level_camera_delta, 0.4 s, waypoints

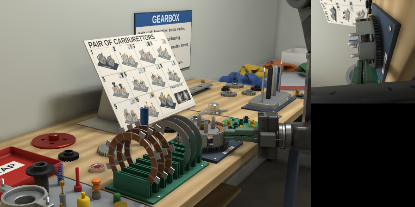R 193 348 1011, -98 5 19, 5 100 -1, 2. Base. Camera 394, 0 26 97, 100 -1 0

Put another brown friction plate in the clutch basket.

R499504500500500500515
